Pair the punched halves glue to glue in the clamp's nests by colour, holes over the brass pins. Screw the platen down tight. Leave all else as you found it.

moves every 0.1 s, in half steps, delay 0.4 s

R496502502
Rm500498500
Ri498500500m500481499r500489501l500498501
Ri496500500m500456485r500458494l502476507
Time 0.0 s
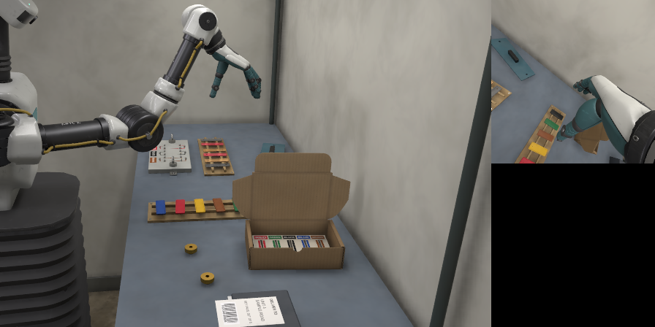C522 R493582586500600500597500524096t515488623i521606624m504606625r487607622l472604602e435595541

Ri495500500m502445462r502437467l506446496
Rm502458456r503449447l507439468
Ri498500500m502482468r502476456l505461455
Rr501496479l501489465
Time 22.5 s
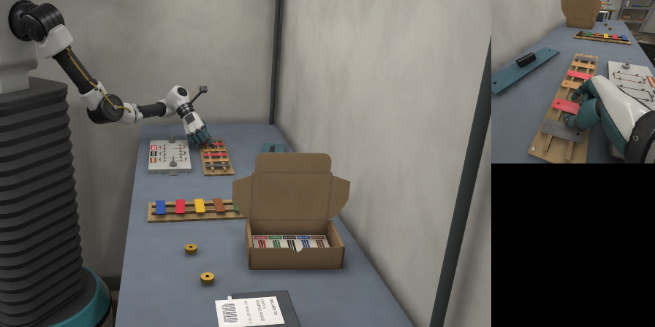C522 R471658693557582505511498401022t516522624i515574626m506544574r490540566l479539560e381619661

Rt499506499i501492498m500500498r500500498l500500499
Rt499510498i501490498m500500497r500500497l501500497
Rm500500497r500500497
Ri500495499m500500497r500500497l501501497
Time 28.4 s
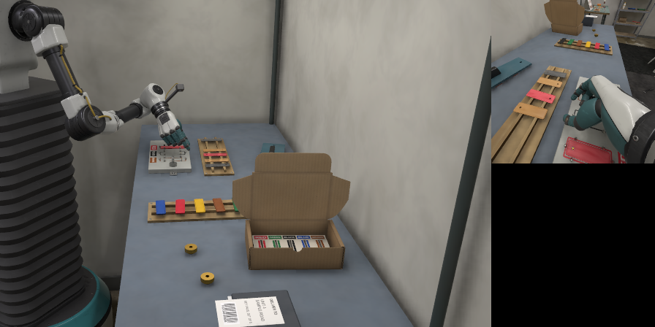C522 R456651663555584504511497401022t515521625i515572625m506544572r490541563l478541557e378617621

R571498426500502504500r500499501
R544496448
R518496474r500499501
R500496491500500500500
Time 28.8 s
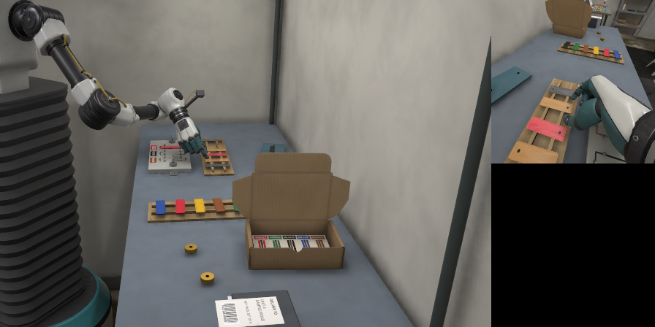C522 R473652648551586502509497400023t515521625i515573625m506543574r490541565l478540559e392601610

hold
hold
hold
hold
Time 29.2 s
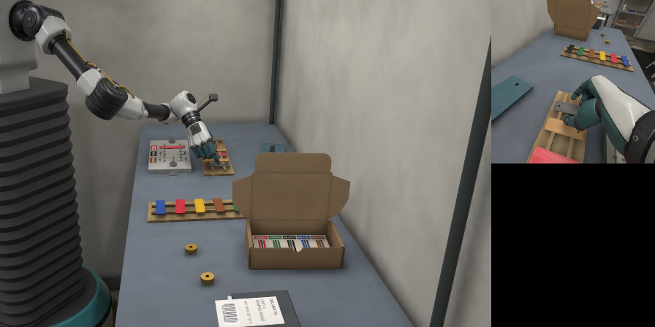C522 R479653642550587502509497400023t515520625i515573625m506543574r490540566l479540559e396595608

R495510491501492497500
R493522488500484496500
R493526488501486497500
R494518494
R495508496
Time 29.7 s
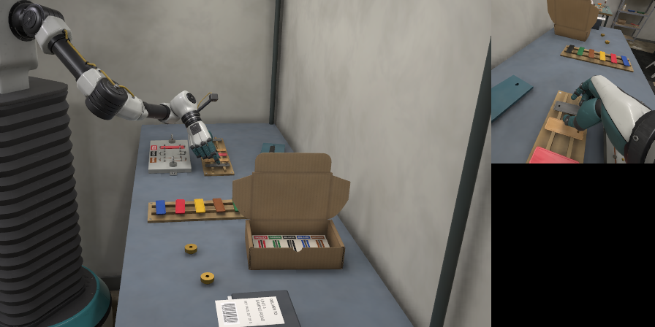C522 R479653642550587502509497400023t515520625i515573625m506543574r490540566l479540559e396596607

hold
R497502495
Rt499506500i500494500
Rt499502500i500497500
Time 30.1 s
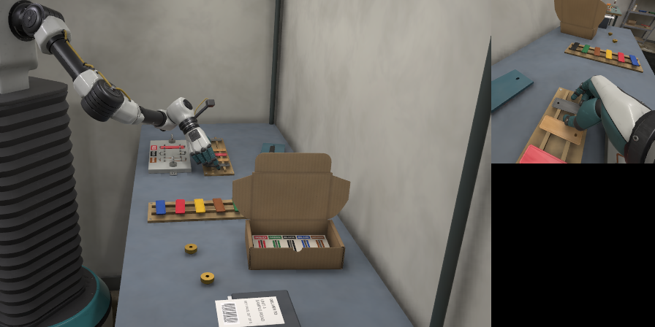C522 R479657641551586507517497401022t515521625i515573625m506543574r490540566l479540559e394597606

Rt499507499i501494499m500500498r500500499l500500499
Rt499510498i501491498m500500497r500500497l501500497
Rt499510498m500500497
Ri500495499m500500497r500500497
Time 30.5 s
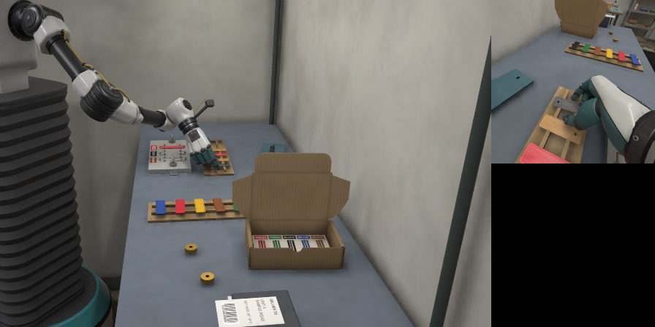C522 R479658641551586507517498402019t517523625i515571626m506543574r490540566l479540559e394597606

Ri500496499m500500497r500500497l500500498
Rt498507498i500495499m500500497l500500498
Rm500500497r500500497l500500498
Rm500500497r500500497l500501498
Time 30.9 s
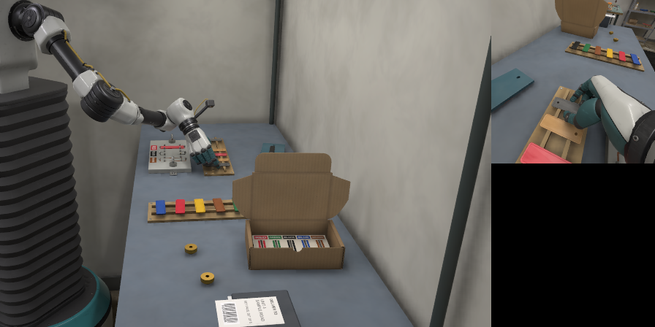C522 R479658641551586507517498402012t517527624i516565624m507543571r490540563l479540556e394597606

Rt498507499m500500497l500501498
Rm500500497r500501498l500501498
R492488498t498506499i501496499l500501498
R481468503t498505499i501497499m500501499r500501499l500501499
R460460519501500497500t499503500i501498500m500501500r499502500
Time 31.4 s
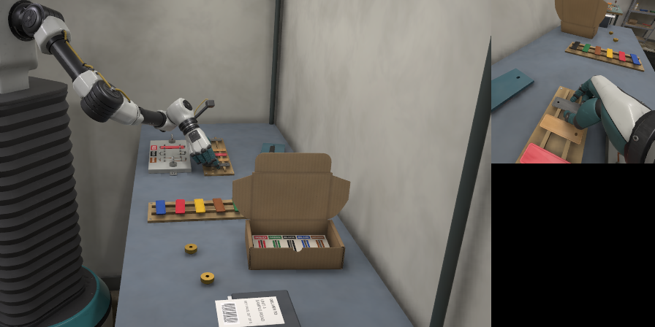C522 R479658641551586507517498402011t517528624i515565625m507543567r490540560l479540554e394597606

R430470539500500496500t500502500i500498500m500501502r499501501l501499502
R408484553501502493500m500500503r500501502
R399492560501504493500t500503499i500496499r500500502l501499502
R400494562502504495500i500495499
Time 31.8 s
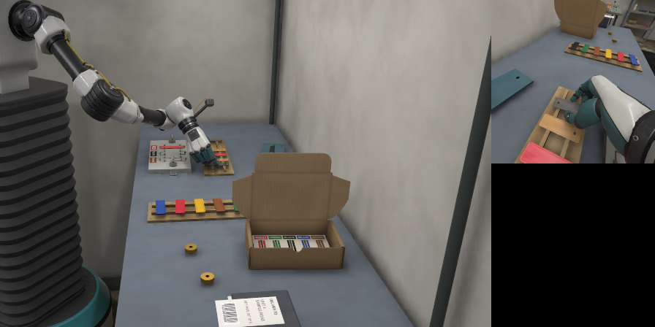C522 R478656642551586507517498401011t516528624i516566625m507544564r490541558l478541552e395595605

R399496560502502495500
R402498558502502495500
R404500558501502493500
R425498546502502495500
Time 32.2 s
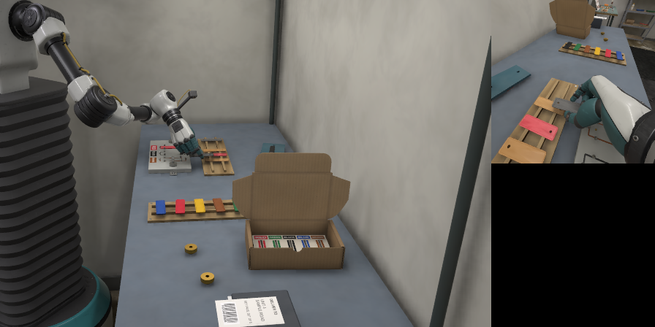C522 R462652651554584506516497401012t515528624i515566625m507544567r490542559l479540553e387603606

R456498524
R483500507t501504499m500500501l500500501
hold
hold
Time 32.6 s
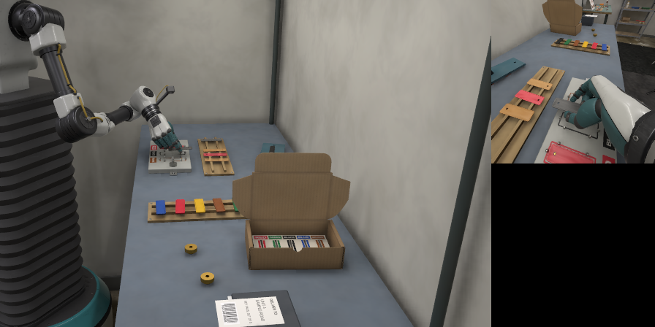C522 R440652665558581506514497401012t515528624i515565625m507544567r490542560l479540554e363623621

hold
hold
hold
R497508499
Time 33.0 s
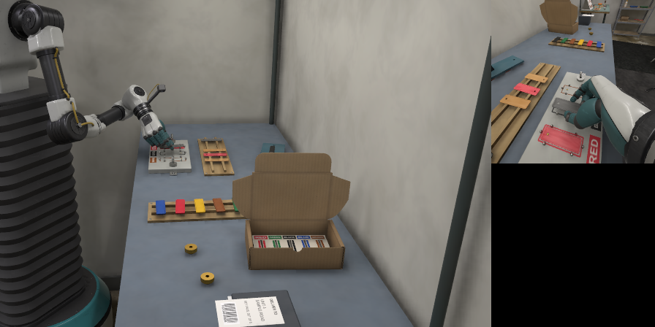C522 R437652667558581506514498401012t516528624i515566625m507544568r490542560l478540555e361624623

R496518497
R496520497
R496514497t500503500i500497500
R497508499t500501500i500499500
Rt500499500i500501500
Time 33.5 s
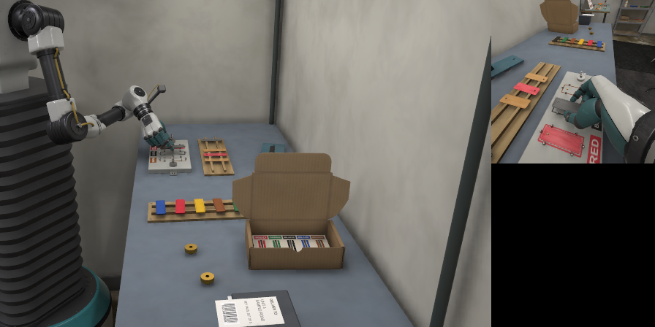C522 R437653667558581506514498401012t516528624i515566625m507544568r490542560l478540555e360624623

Rt500497500i500503500
Rt500496500
Ri500502500
hold
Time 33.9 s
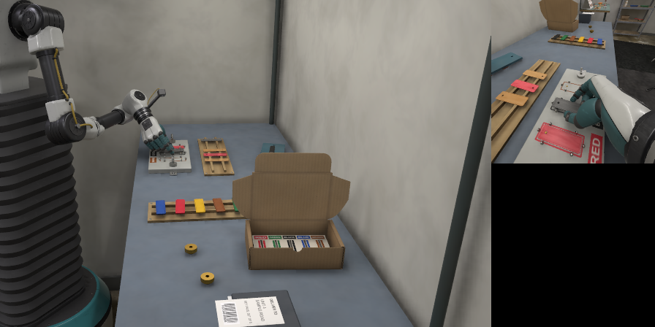C522 R437656667558581506514498401012t516528624i515566625m507544568r490542560l478540555e359625623

hold
Rt499498500
hold
hold
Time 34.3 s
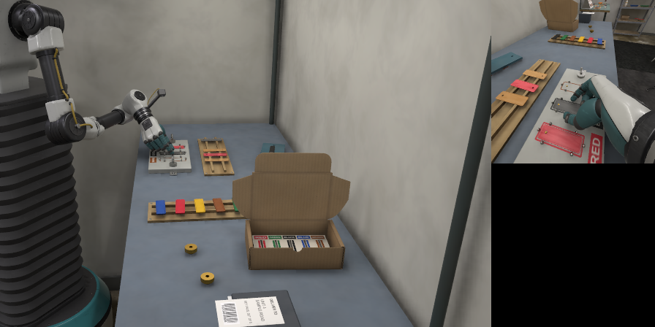C522 R437656667558581506514498401016t516525624i515569625m507544568r490542560l478540555e359625623

hold
R506474499
R520456503t499498500i500501500
R553462514500498500500i500502500m500500502r500500502l500500502
R586484523i500503500m500499503l500499503
R606498526500498500500t500499500m500499505
R608500527500498500500t500498500i500502500r500500502l501499503
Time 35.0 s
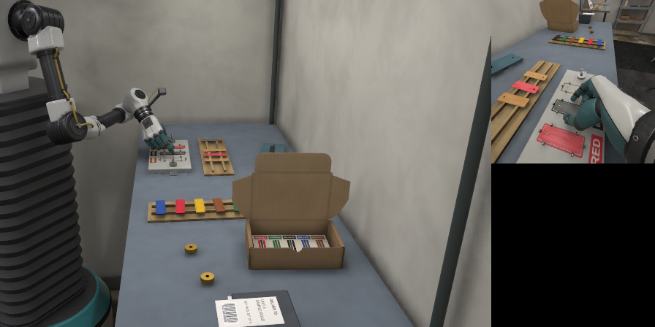C522 R439652667558581506514498401019t516523624i515570625m507544568r490542560l478540555e362624623

R601500526498496501500m499500503r500500502
R593500524r500500502
R561500515
R526498506r500499501
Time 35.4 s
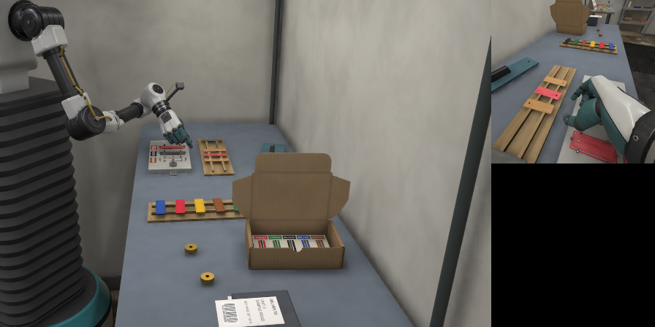C522 R456650672558581507515498401021t515522624i515572625m507543572r490542562l478539557e373622628

hold
Rr500499501
Rr500499501
hold
